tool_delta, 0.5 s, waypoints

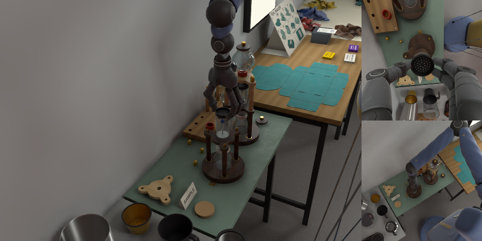R 108 694 1075, 0 100 0, 75 0 -66, 48, tips 0 -36 176, 15 35 178, -15 35 178. Base. Camera 946, -4 56 83, 100 7 0

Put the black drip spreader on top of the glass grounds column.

R500498512498500500485t500509498i500492498m500493499 B500500500
